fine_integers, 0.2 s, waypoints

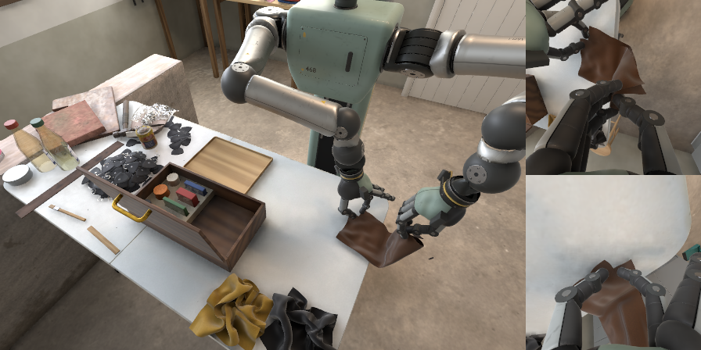R 403 234 22, 0 30 -95, -79 59 19, 12, tips 0 -16 145, 23 102 129, 0 13 147, -23 102 129. L 481 353 138, 0 -26 -96, 2 96 -26, 0, tips 0 8 145, 23 3 144, 0 -8 150, -23 2 144. Base. Camera 945 252 729, -57 -36 -74, -49 87 -4
40324,23440,2184,-13031,26817,4154,1179,0,-1618,14494,2303,10222,12950,0,1331,14668,-2303,10238,12925,48057,35312,13797,311,31061,-4179,0,0,777,14475,2303,308,14428,0,-810,14965,-2303,217,14419,0,0,0

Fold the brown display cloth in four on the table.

40068,23813,2100,-11475,27273,3937,2617,0,-2691,14599,2303,10282,12953,0,1986,14668,-2303,10270,12896,48044,35334,13792,311,31065,-4166,0,0,-319,13969,2303,286,14452,0,474,14426,-2303,250,14402,0,-5,1
